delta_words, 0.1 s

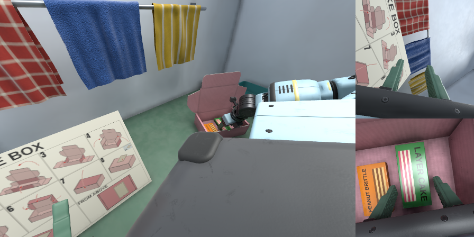R 267 467 473, -6 92 39, 95 -7 31, 68. L -230 289 61, -36 -47 80, 60 -78 -19, 41. Base. Head -57 41. Camera 1282, 0 66 75, 100 0 0

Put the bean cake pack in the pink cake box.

R right 1 up 43 near 4 tipaway 0 L near 1 B500500500 E500500
